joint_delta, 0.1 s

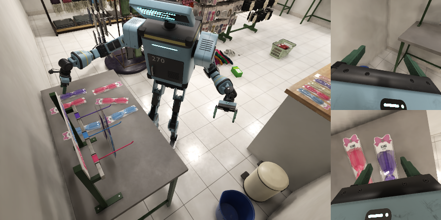R joints 13 58 14 78 47 -72 -157, 406 -705 74, 31 -25 -92, -63 -78 0, 79. L joints -26 6 49 129 -94 43 -66, 277 482 141, 96 -2 -28, -8 -98 -19, 110. Torso joints 489. Base. Camera 1101 338 996, -64 -20 -74, -35 94 5

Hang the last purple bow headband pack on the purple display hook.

R514495486481497512493500 L500500500501499500501500 B500500500
